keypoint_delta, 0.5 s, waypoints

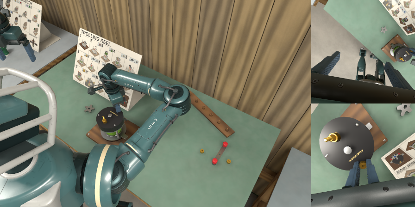R -199 845 690, 1 100 1, -43 0 90, 17. L -536 575 724, 0 100 -1, 99 0 -11, 110. Base. Camera 990, -2 77 64, 100 3 0

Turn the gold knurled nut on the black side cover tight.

R500500500465500510535500490 L500500500 B500500500
